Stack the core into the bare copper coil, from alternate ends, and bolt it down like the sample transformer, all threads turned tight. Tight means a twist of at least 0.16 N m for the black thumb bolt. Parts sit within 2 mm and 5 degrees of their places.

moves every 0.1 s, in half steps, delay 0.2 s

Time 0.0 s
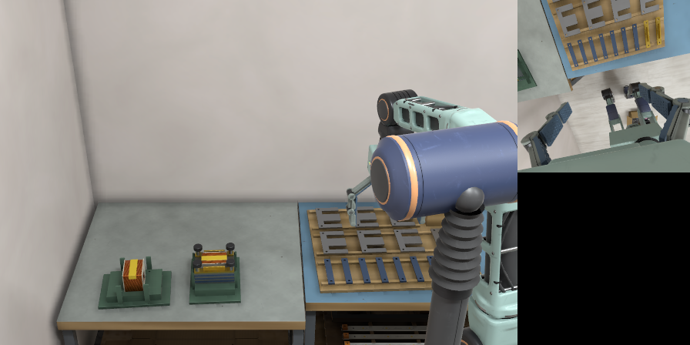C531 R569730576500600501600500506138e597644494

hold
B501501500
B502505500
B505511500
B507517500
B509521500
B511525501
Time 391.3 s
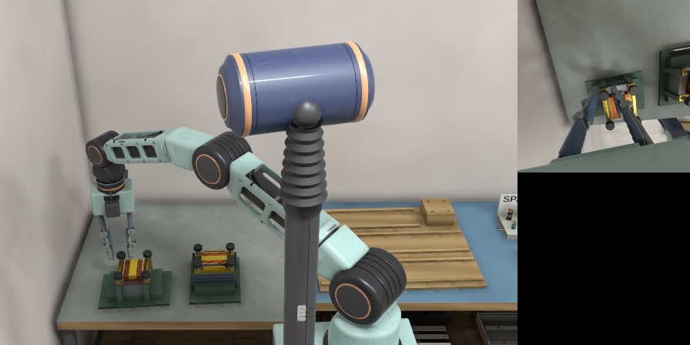C531 R414767601500600501599499516035e482676550

R504474501
R512484502
R523494502
R533498504
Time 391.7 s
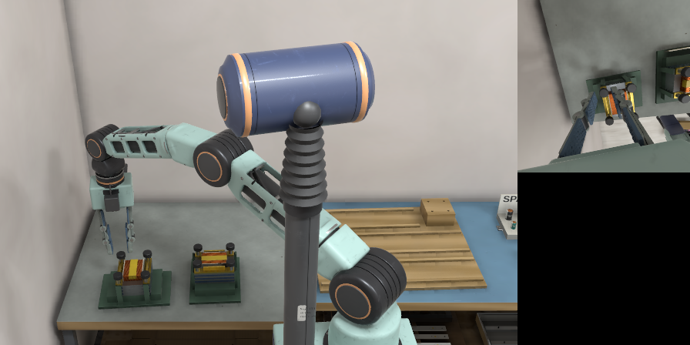C531 R415762601500600501599500516035e483673549

R541500505
R544500503
R542500503
R535498503
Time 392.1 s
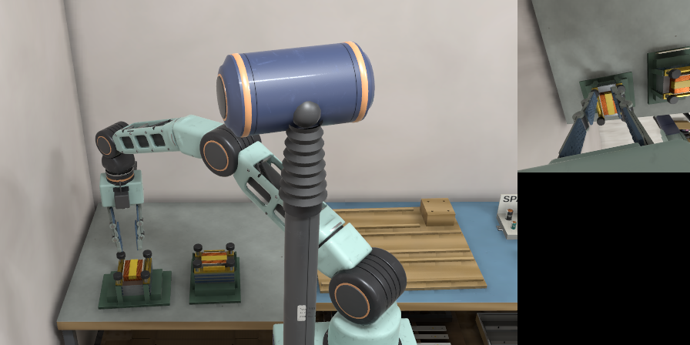C531 R422761602500600501599500516035e488665549

R525500503498500499500
R516500502
hold
hold
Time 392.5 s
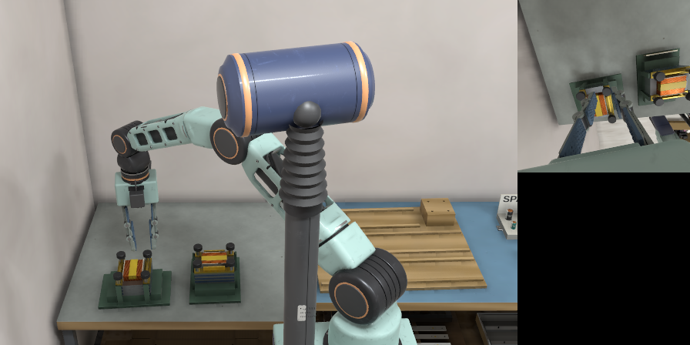C531 R429761603500600500599500516035e492661549

hold
hold
R501512498500500500497
R501524498500500500495
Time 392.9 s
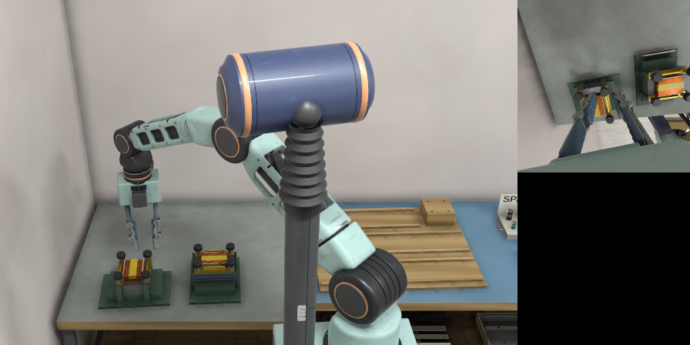C531 R430761603500600500599500516035e492661549

R500528500
R501524498500500500471
R503514499
hold
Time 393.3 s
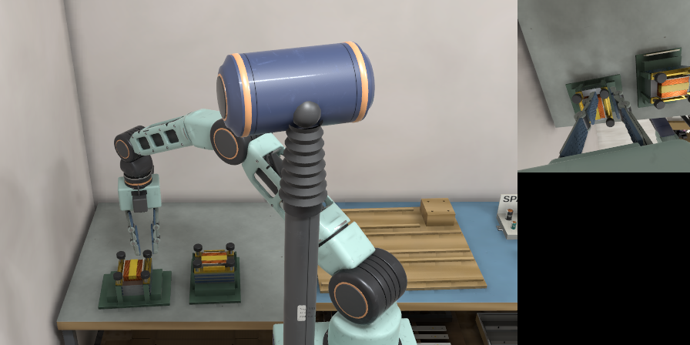C531 R430766603501600500599500516028e491663550

hold
hold
hold
R498502499499508502500
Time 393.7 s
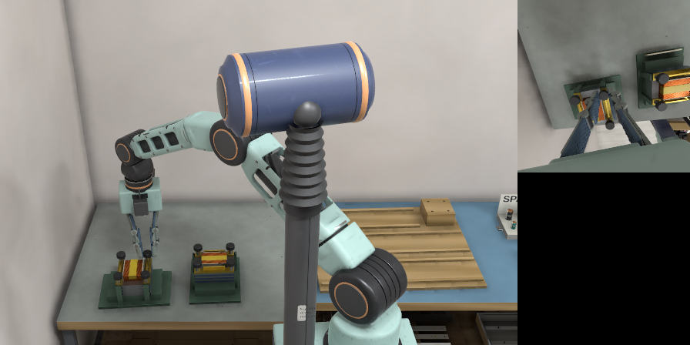C531 R430767602501600500599499516020e491663550

R498502499499516502500
R498502499500520500500
R500500500500496500500
hold
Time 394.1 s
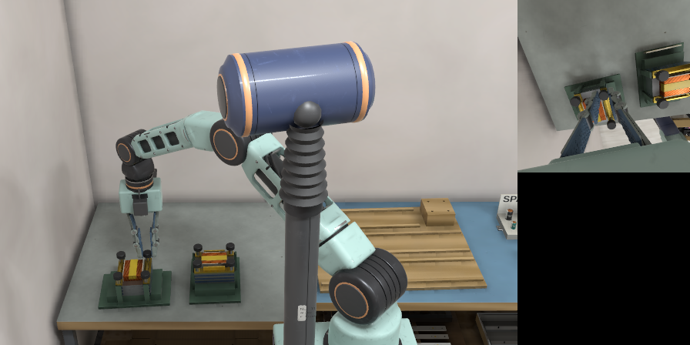C531 R430767602500600500600500507021e490663549

hold
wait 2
R500500500500500500514
hold
hold
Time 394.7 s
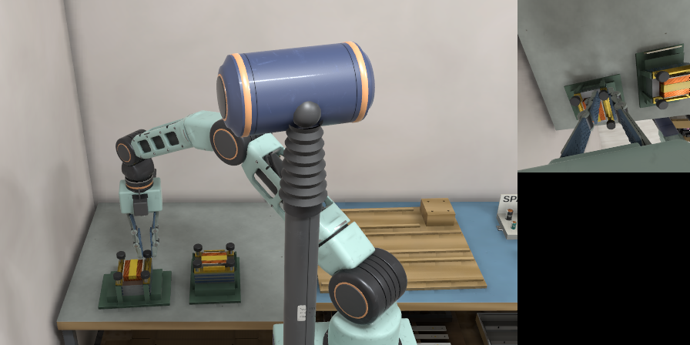C531 R430767602500600500599500512020e491662550

hold
R500498500
R500484500
R498472499
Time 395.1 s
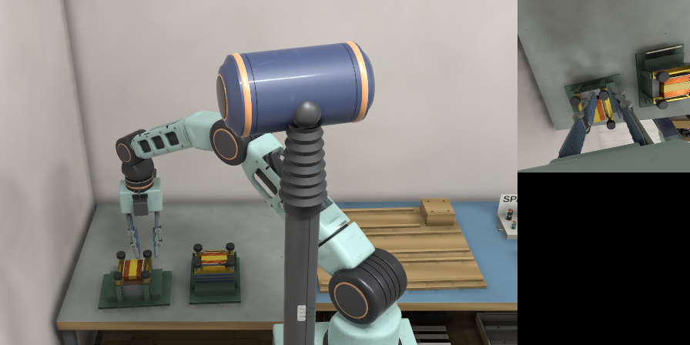C531 R430767602500600500599500512035e491662550

R495474496
R490482488
R481492471
R473498458
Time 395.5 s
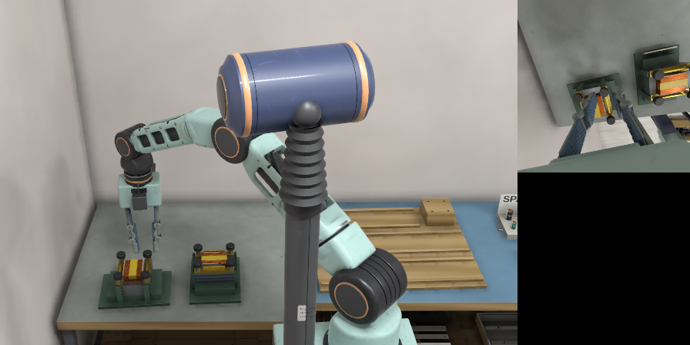C531 R429762602500600500599500512035e491660548

R466500447
R462500443
R462500443
R466502449
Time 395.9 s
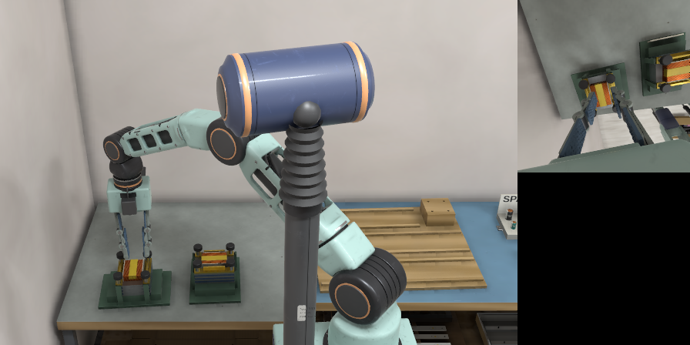C531 R423761592500600500599500512035e488660543

R475500463
R483500477
R492500488
hold
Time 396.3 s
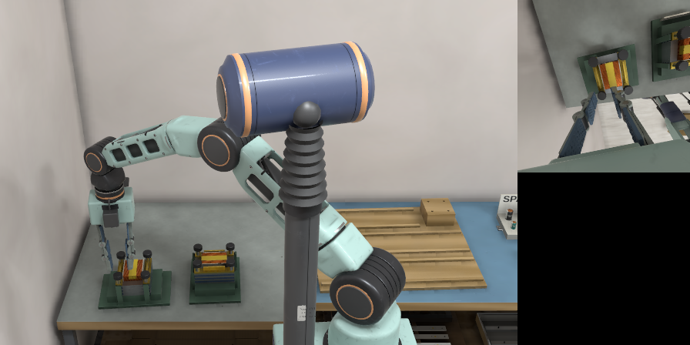C531 R416761582500600500599500512035e485660539

hold
R500502500500500500497
R500512500
R500522500500500500496
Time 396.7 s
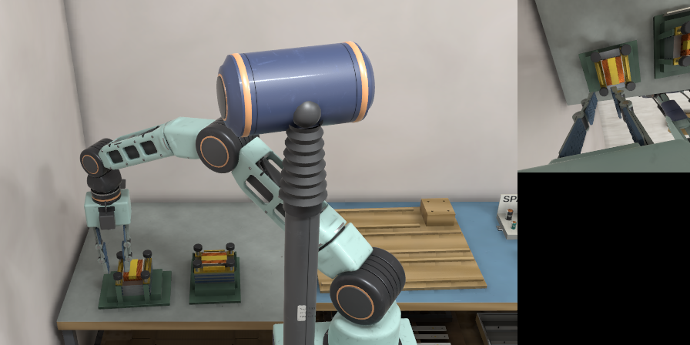C531 R415761581500600500599500512033e485660539

R502526501
R500524500500500500471
R500514500
hold
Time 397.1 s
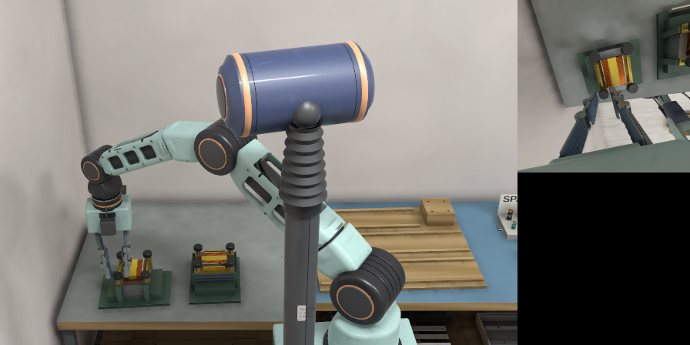C531 R416766581500600500599500512023e484662540

hold
hold
hold
R500504500500508500500
R500504500500516500500
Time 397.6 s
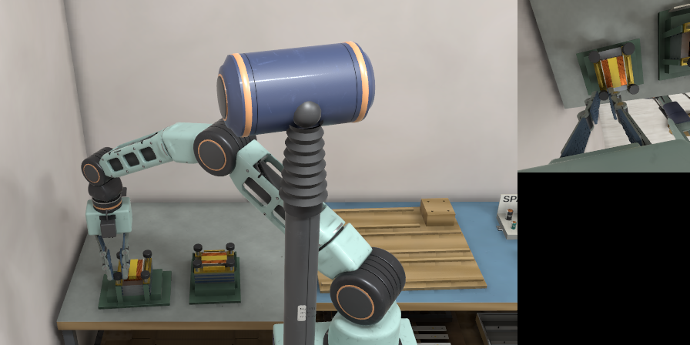C531 R416767581500600500599500512021e484662540

R500504500500520500500
R500500500500496500500
hold
hold
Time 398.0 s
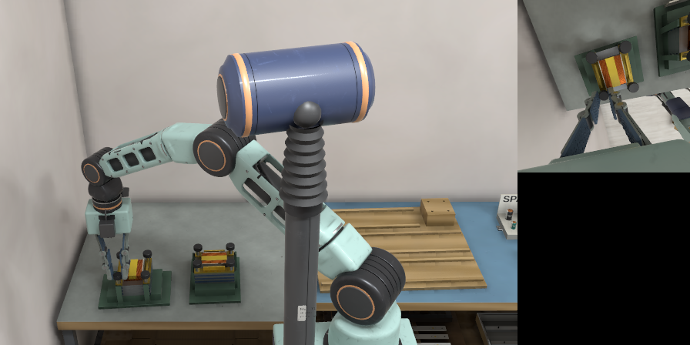C531 R416767581500600500600500504021e484662539

hold
hold
R500500500500500500513
hold
hold
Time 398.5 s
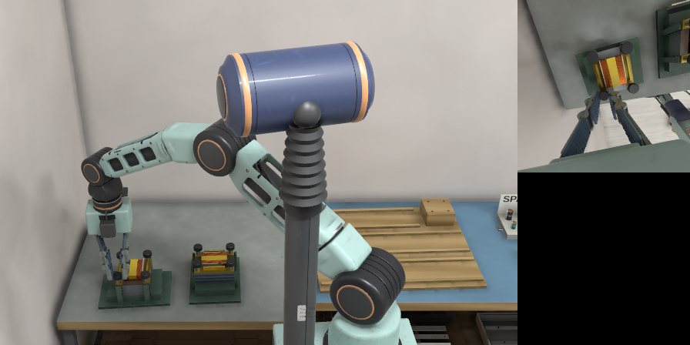C531 R416767581500600500600500509021e484662539

hold
R500498500
R500488500
R500472500
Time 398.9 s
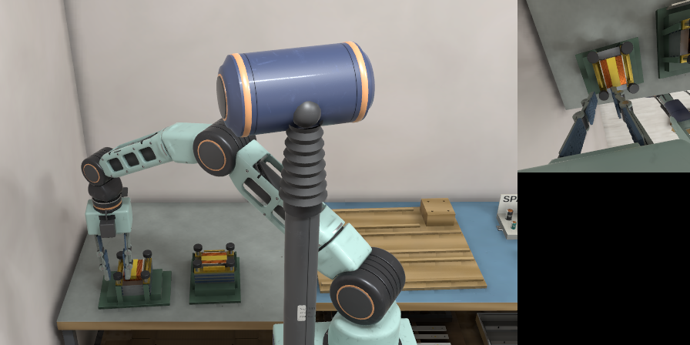C531 R416766581500600500600500509034e484662539

R503454499
R508438495500500500508
R525432486
R541432475500500500515
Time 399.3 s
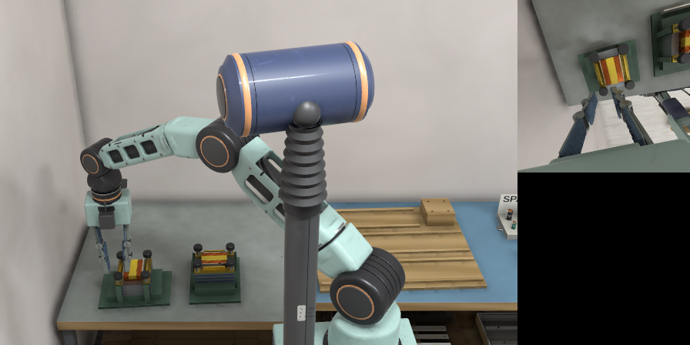C531 R416757581500600500600500509036e487657538

R556442465
R563454462498500499510
R560464465
R552470470499500497504
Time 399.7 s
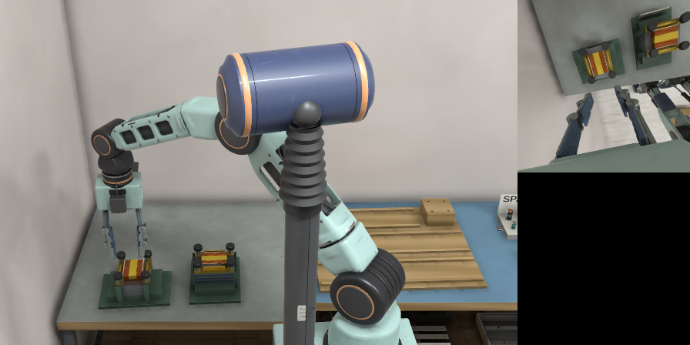C531 R428744574499600500600501509057e498643531

R538480478
R523488485
R511494493
hold
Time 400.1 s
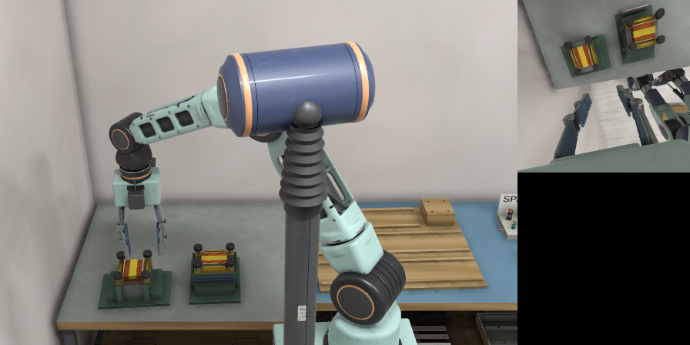C531 R436739569500600500600500509061e506637526

hold
R500502500500500500500
hold
hold
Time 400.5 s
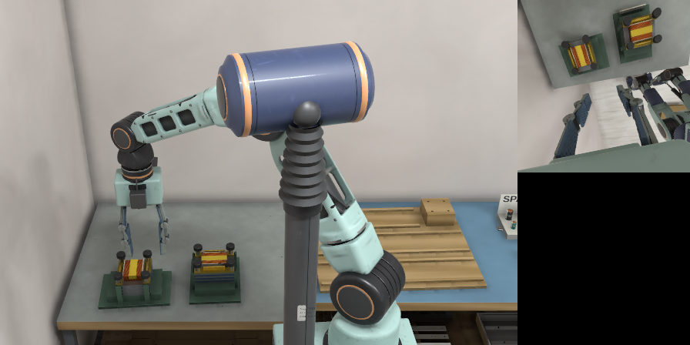C531 R437739568500600500600500509061e506636526

hold
hold
hold
hold
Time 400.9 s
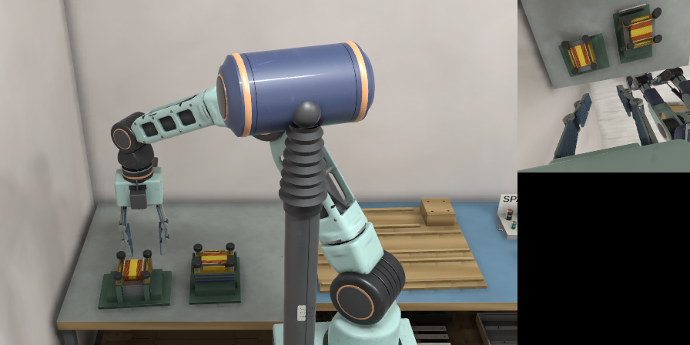C531 R437739568500600500600500509061e506636526

hold
hold
hold
hold
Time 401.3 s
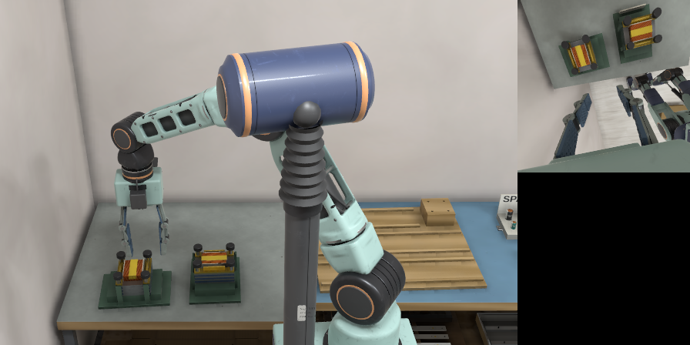C531 R437739568500600500600500509061e506636526

done
